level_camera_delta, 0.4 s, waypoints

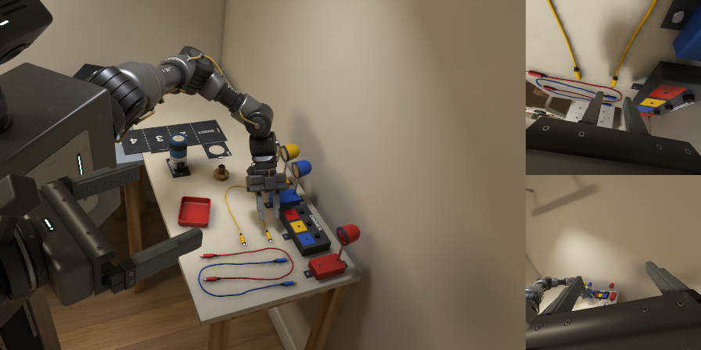R -69 344 352, 76 7 65, 65 -1 -76, 110. L 134 959 982, 17 77 -62, 96 0 27, 36. Base. Camera 1022, 8 63 77, 99 -12 0

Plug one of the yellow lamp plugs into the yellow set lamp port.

R500500500 L505549475500500500500 B500500500
